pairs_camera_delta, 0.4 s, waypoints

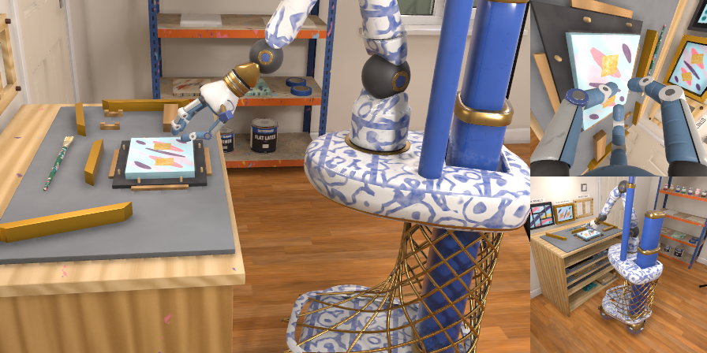R -183 -98 1310, -74 64 22, -66 -75 -2, 27, tips 0 -10 147, 20 11 147, -28 16 147. Base. Camera 1391, 3 -90 -43

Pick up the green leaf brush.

position x=+0 y=-26 z=-6 rotation rx=+7.5 ry=-6.1 rz=-2.6 grip=+1 thumb thumb_x=+0 thumb_y=+0 thumb_z=+1 index index_x=+0 index_y=+0 index_z=+0 middle middle_x=+0 middle_y=+0 middle_z=+0 | base forward=+0 left=+0 turn_left=+0.0
